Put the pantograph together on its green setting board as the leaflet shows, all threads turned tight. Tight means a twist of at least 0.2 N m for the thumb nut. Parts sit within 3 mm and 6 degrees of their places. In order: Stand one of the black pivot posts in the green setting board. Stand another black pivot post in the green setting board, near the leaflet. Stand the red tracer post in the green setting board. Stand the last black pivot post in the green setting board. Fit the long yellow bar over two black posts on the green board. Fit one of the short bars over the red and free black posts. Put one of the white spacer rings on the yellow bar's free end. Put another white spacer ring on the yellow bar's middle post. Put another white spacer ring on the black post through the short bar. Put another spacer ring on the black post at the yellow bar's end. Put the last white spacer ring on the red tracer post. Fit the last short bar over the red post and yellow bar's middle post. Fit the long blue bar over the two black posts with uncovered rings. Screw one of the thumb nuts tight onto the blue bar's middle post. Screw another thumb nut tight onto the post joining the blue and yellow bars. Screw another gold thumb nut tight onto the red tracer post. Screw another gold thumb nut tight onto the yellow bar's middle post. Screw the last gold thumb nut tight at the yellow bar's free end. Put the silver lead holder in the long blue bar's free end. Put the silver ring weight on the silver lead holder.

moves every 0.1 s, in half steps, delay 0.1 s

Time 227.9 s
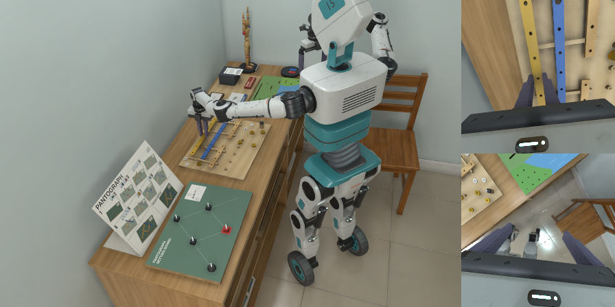C541 R585757695500600500589500546128e659701699 L437825661500600501594500465021e472742595

L498430418499446498500
L497422395499430498500
L497414380499418498500
L499410373498414496500
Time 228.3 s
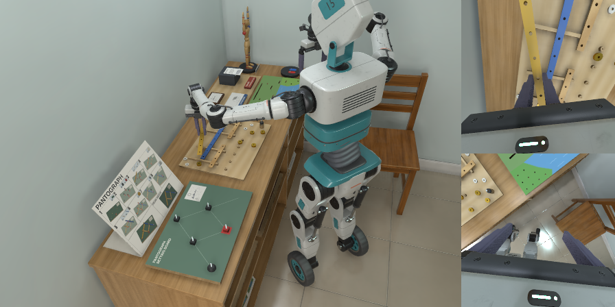C541 R585757695500600500589500546128e659701699 L436810644499600501600501504021e466735574

L498406371498412496500
L498404371498412496500
L498404371497412499500
L498410371497412499500
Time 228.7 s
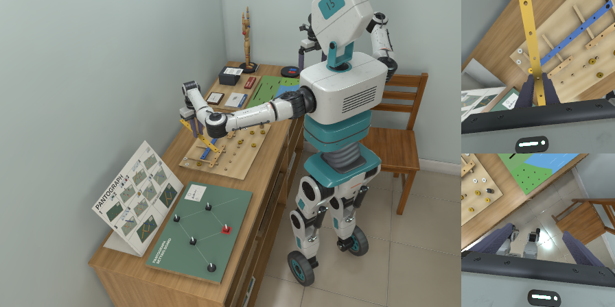C541 R585757695500600500589500546128e659701699 L436789616500600501576499565021e468725547

L499422373498412496500
L497436373498412496500
L496456372499412498500e554482421
L496476372499412498500
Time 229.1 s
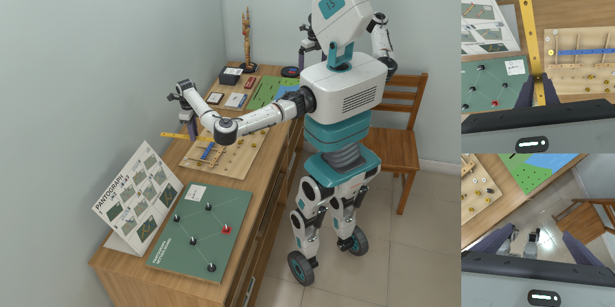C541 R585757695500600500589500546128e659701699 L435772587500600500519500598021e478717526

L498500371499412498500
L498520371499412498500
L497538373500412500500e563488448
L497556373498414501500e558496456
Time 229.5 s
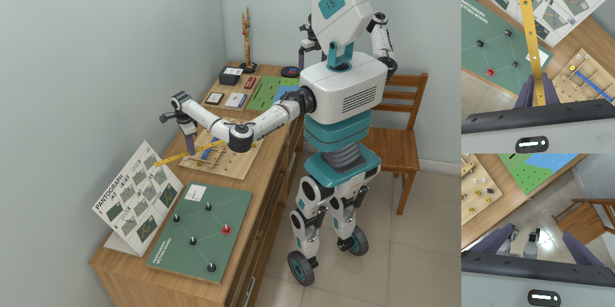C541 R585757695500600500589500546128e659701699 L435771559500600501453499588021e492713511

L495572374498414501500e554506462
L495580374498414501500
L497584373500414500500
L499584373498414501500e526514485
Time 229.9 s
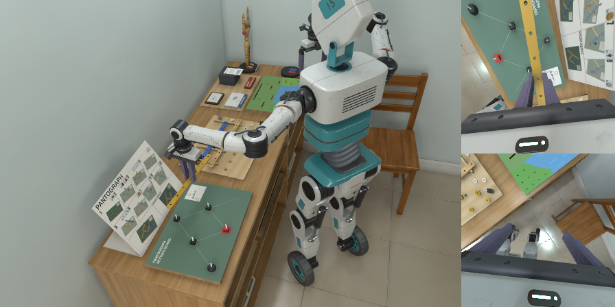C541 R585757695500600500589500546128e659701699 L434787531500600501408500539021e503714502

L498580375498414501500e511526491
L495574380498418501500e503532497
L496568398498430501500
L496560419498446501500
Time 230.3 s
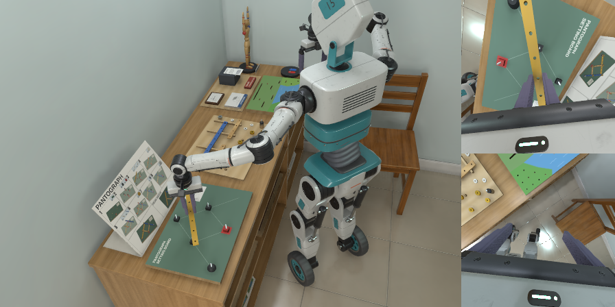C541 R585757695500600500589500546128e659701699 L433807500500600501405501468021e506721500

L495548448498464501500
L497538471498480501500
L498526490
L499514498
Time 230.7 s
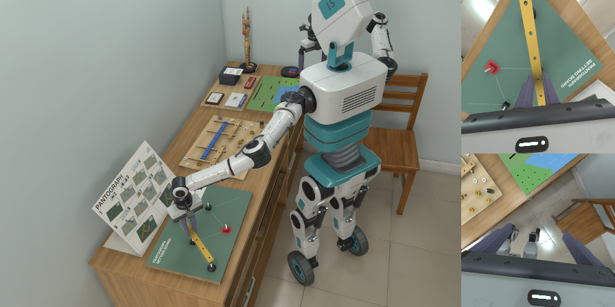C541 R585757695500600500589500546128e659701699 L433816490500600501416500446021e503725502

L500506500498500501500
hold
hold
L500500500
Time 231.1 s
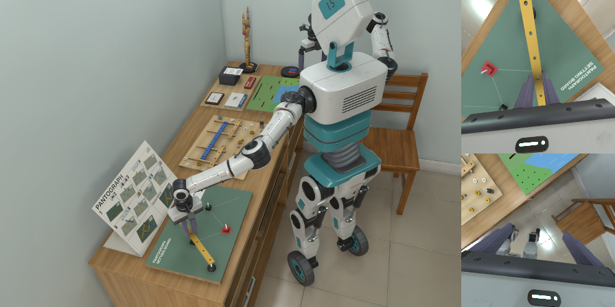C541 R585757695500600500589500546128e659701699 L433818489499600500416499446021e503726502

L500504500
L500506500
L500508500
L500508500
L498506501
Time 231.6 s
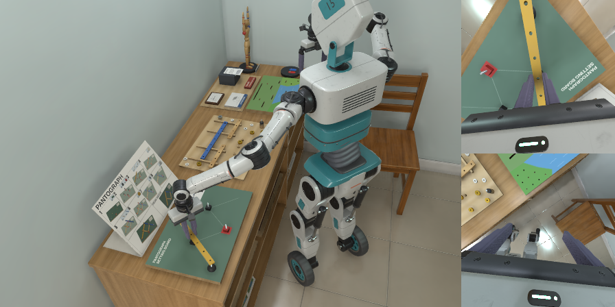C541 R585757695500600500589500546128e659701699 L433820489499600500416499446021e503726502

L501506502
L501508502
L500510500
L500510500502500499500
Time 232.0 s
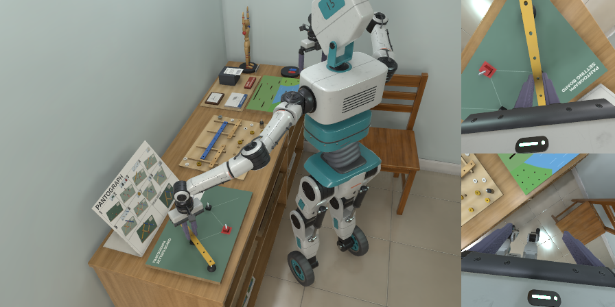C541 R585757695500600500589500546128e659701699 L433822490499600500416499446021e502727503

L500510500
L500510500
L500510500
L500510500
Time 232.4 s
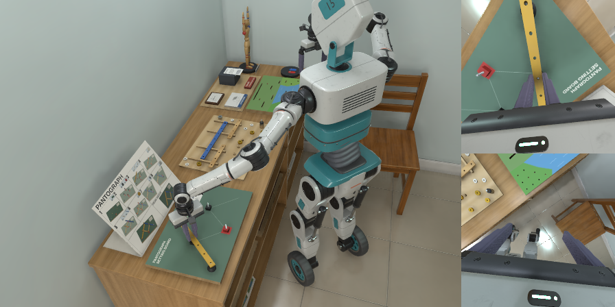C541 R585757695500600500589500546128e659701699 L433824490500600501416500446021e502728503

L500510500
L500510500
L500510500
L500510500
